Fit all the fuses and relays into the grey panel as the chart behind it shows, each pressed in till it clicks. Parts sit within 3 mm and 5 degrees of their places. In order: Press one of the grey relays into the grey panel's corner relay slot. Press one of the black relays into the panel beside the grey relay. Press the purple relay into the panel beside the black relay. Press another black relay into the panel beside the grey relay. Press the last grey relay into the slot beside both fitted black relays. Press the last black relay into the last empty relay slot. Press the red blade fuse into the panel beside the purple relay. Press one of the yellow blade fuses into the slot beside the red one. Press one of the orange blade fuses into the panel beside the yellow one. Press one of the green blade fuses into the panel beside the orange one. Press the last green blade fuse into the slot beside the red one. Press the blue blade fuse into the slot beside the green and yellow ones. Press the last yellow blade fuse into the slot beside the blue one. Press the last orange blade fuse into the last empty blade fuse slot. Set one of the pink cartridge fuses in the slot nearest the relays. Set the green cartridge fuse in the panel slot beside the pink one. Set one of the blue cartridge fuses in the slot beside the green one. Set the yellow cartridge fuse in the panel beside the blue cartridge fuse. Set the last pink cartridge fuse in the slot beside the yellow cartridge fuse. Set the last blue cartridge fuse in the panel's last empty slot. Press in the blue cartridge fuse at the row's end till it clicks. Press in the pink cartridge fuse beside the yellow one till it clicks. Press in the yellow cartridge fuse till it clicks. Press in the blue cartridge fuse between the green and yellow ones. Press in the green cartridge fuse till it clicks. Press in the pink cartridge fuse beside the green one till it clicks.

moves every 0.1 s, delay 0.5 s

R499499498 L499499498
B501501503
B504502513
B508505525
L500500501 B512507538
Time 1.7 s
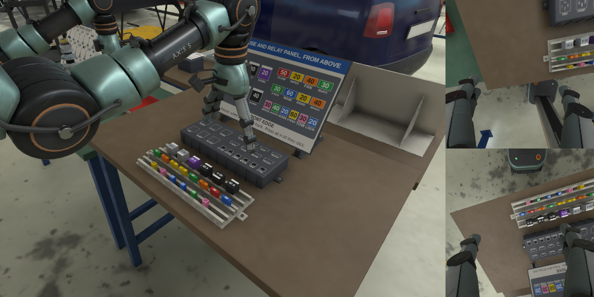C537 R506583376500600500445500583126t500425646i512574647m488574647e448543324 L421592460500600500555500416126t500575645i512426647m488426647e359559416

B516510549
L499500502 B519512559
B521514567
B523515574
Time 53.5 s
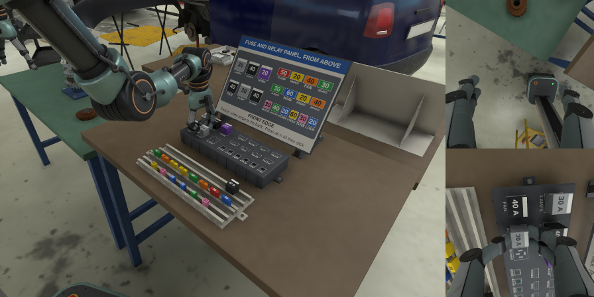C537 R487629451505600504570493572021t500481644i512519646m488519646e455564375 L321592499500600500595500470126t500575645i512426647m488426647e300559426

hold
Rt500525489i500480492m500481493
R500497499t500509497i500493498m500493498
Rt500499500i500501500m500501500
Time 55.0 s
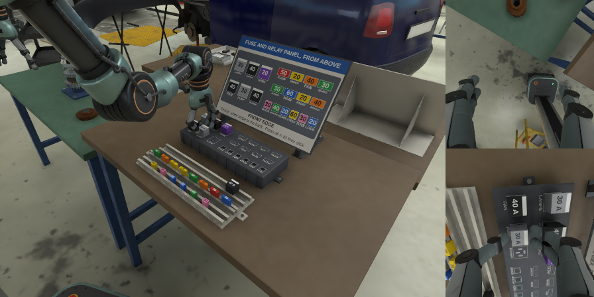C537 R488628451505600504570494572037t500473645i512527647m488526647e455564375 L321592499500600500595500470126t500575645i512426647m488426647e300559426

R503482490
R509479475
R515479460500500501500
R519485450
R520492449
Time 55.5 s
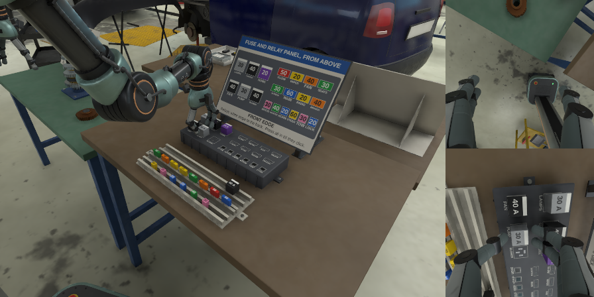C537 R488627451505600504570494572038t500472645i512527647m488527647e455565374 L321592499500600500595500470126t500575645i512426647m488426647e300559426

R521498448
R520500449500499501500
R520501449
R520502448
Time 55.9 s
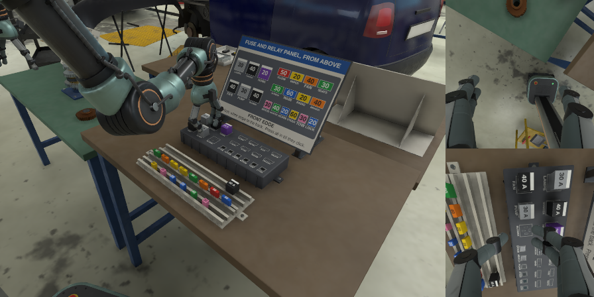C537 R493619437505600504570494571038t500472645i512527647m488527647e463565359 L321592499500600500595500470126t500575645i512426647m488426647e300559426

R519506448
R518511451
R515518460
R510522473500499500500
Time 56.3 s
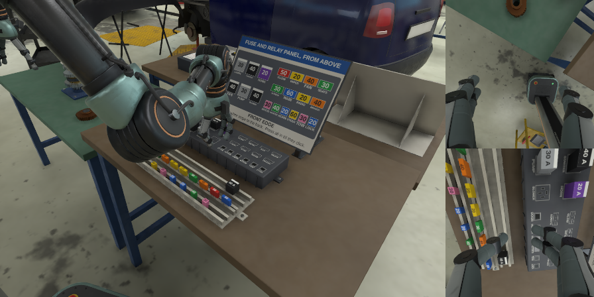C537 R501619415504600504569494572038t500472645i512527647m488527647e477557336 L321592499500600500595500470126t500575645i512426647m488426647e300559426

R505520484
R501512494
R499505499
hold
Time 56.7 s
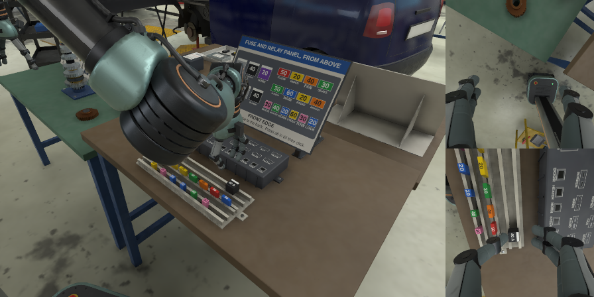C537 R509624395504600504569494572038t500472645i512527647m488527647e488541319 L321592499500600500595500470126t500575645i512426647m488426647e300559426

R499499499500500500500
hold
hold
R500503499
